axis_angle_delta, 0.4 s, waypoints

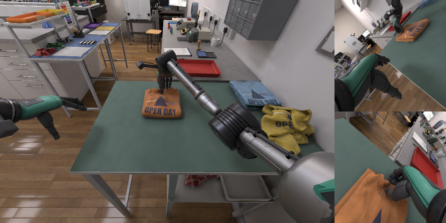R 700 -144 916, -8 1 -100, 98 -18 -8, 21, tips 16 34 122, 21 70 125, 4 70 125, -12 66 121, -27 68 110. L 500 215 981, 18 -15 -97, -75 61 -24, 96, tips 15 12 123, 21 -106 124, 4 -107 126, -12 -107 122, -28 -104 102. Base. Head -14 38. Camera 127 -21 1326, 70 -19 -69, -24 -97 2

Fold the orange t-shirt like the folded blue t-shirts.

right position: -0.3 0.0 -0.4; rotation: -0.03 1.00 0.00 0.6; gripper: 0.1; thumb: 0.1 1.3 -0.4; index: 0.0 -1.1 -0.2; middle: 0.0 -0.5 -0.1; ring: 0.0 -0.3 0.0; little: 0.0 -0.3 0.0
left position: 0.0 0.0 0.0; thumb: 0.0 0.0 0.0; index: 0.0 0.0 0.0; middle: 0.0 0.0 0.0; ring: 0.0 -0.1 0.0; little: 0.0 0.0 0.1
base: 0.0 0.0 0.0
